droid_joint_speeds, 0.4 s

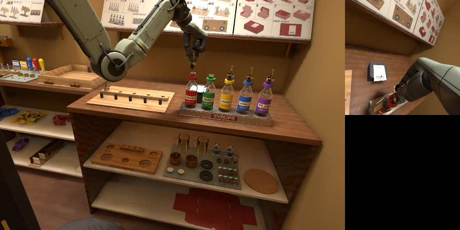R joints 5 21 113 -5 -95 6, 666 -53 274, 5 -1 -100, 97 -23 5, 0, tips 19 46 148, 22 68 150, 8 54 75, -13 52 67. Torso joints 787. Base. Camera -76 -617 439, 66 60 -45, 69 -72 4

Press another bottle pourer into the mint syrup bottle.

[0.37, 0.22, -0.35, 0.26, 0.13, -0.29, 1.00, 0.000, 0.000, 0.000, 0.000, 0.000, 0.000, 0.000, 0.000, 0.000, 0.000, 0.000, 0.000, 0.000, 0.000, 0.000, 0.000]
